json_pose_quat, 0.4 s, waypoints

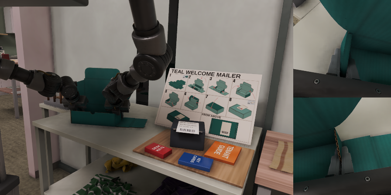R 613 -111 23, 68 3 -74, 5 -100 0, 2. L 608 99 25, 65 2 -76, 3 -100 0, 9. Base. Camera -385 -404 350, 96 16 -22, 17 -99 3
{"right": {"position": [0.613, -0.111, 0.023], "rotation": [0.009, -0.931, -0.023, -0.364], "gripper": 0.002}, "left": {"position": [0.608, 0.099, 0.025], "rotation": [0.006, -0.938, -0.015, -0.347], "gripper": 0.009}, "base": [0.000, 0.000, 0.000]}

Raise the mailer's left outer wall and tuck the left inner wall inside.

{"right": {"position": [0.616, -0.112, 0.019], "rotation": [0.008, -0.930, -0.021, -0.367], "gripper": 0.024}, "left": {"position": [0.608, 0.098, 0.004], "rotation": [0.005, -0.937, -0.017, -0.348], "gripper": 0.006}}
